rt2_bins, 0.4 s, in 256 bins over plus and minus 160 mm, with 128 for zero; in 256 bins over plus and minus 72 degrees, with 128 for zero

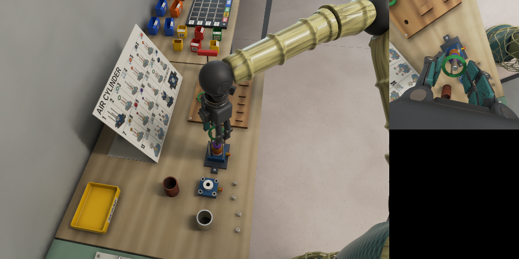R 648 -175 160, 0 0 -100, -90 43 0, 52. Base. Camera 403 276 921, 33 -46 -83, -86 -51 -7

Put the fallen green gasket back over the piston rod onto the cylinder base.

0 128 128 123 128 129 128 150 128 128 128
